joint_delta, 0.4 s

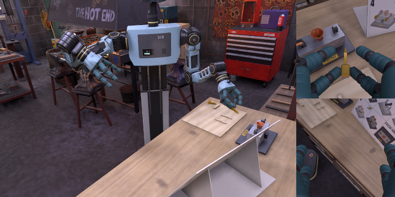R joints 71 47 -39 76 -72 96 -150, 549 -210 388, 8 73 -68, 100 -2 9, 112, tips 19 -66 131, 19 66 131, -19 66 131, -19 -66 131. L joints -11 3 18 133 6 -74 91, 471 363 164, 73 18 -65, 25 -97 1, 30, tips 19 23 131, 19 -23 131, -19 -13 129, -19 12 129. Torso joints 821. Base. Camera 1398 -96 705, -89 3 -45, 6 100 -5

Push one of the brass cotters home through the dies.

R497502501504501499500500 L670415429254143557754499t500500500i500500501m500511495r500489495 T501 B500500500
